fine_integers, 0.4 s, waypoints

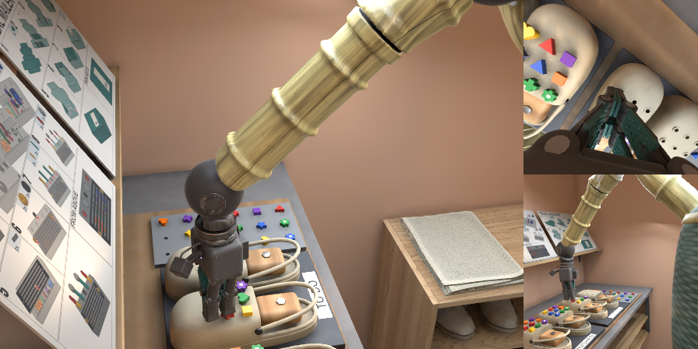R 769 -104 122, 0 0 -100, 53 -85 0, 0. Camera 657 692 870, 4 -85 -52, -100 -5 0
76921,-10354,12187,-30202,-8593,-74,0

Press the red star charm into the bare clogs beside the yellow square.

76944,-10327,10364,-30203,-8599,-98,0
